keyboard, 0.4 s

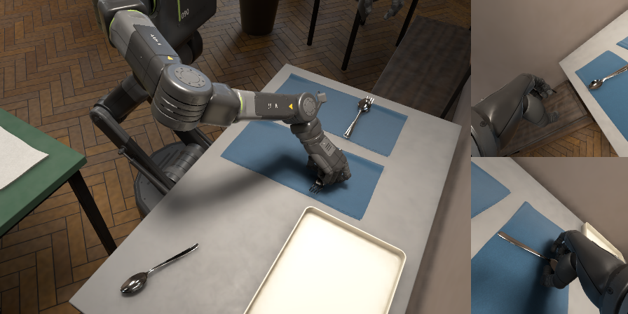R 247 760 594, 0 100 -1, 82 -1 -57, 20, tips 16 22 106, 17 71 108, 6 44 74, -10 40 66, -22 40 58. L 426 523 1022, 0 100 0, -85 0 53, 39, tips 15 -20 124, 21 -74 125, 4 -74 125, -12 -75 122, -27 -77 109. Base. Camera 767, 1 75 66, 100 -1 0

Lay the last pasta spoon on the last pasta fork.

R> a15 r30 s9 little 1 -1 1
